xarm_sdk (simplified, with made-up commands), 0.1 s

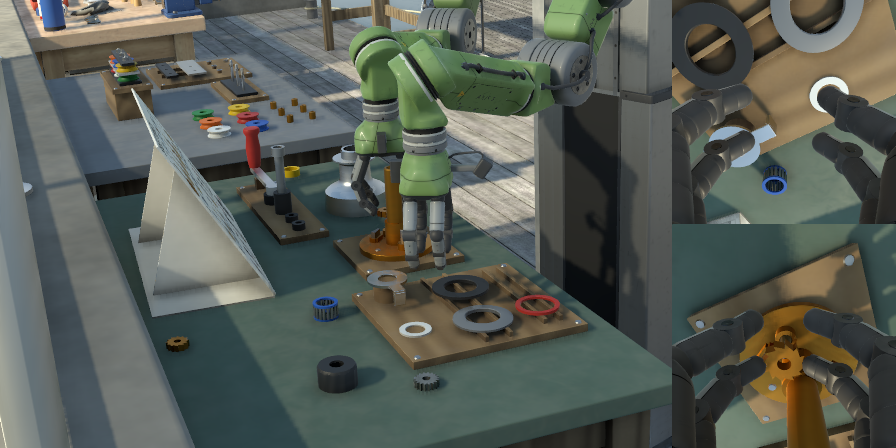R 422 -33 74, 0 0 -100, -75 66 0, 26, tips 18 -21 147, 18 21 146, -18 21 147, -18 -22 147. L 581 252 110, 0 0 -100, 77 64 0, 42, tips 18 29 147, 18 -29 147, -18 -29 147, -18 29 147. Base. Camera 1539 1338 686, -56 -76 -34, -79 61 -7
right.set_servo_cartesian([422.0, -33.1, 74.4, -180.0, 0.0, -131.3])
right.set_gripper_position(173)
right.move_thumb(18.4, -20.7, 146.5)
right.move_index(18.4, 21.0, 146.4)
right.move_middle(-18.4, 21.0, 146.7)
right.move_ring(-18.4, -21.7, 146.8)
left.set_servo_cartesian([581.2, 252.3, 110.4, -179.8, 0.0, 129.7])
left.set_gripper_position(286)
left.move_thumb(18.4, 29.3, 146.6)
left.move_index(18.4, -29.1, 146.5)
left.move_middle(-18.4, -29.1, 146.5)
left.move_ring(-18.4, 29.4, 146.5)
base.move(0.0, 0.0, 0.0)

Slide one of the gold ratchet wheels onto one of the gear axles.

right.set_servo_cartesian([421.5, -32.4, 69.8, -180.0, 0.0, -131.3])
right.move_thumb(18.4, -20.5, 147.0)
right.move_index(18.4, 21.3, 146.5)
right.move_middle(-18.4, 10.5, 143.3)
right.move_ring(-18.4, -9.6, 143.5)
left.set_servo_cartesian([581.1, 252.2, 110.5, -179.9, 0.0, 129.7])
left.set_gripper_position(287)
left.move_thumb(18.4, 29.2, 146.8)
left.move_index(18.4, -29.5, 146.6)
left.move_middle(-18.4, -29.5, 146.6)
left.move_ring(-18.4, 29.7, 146.6)
base.move(0.1, 0.0, 0.0)
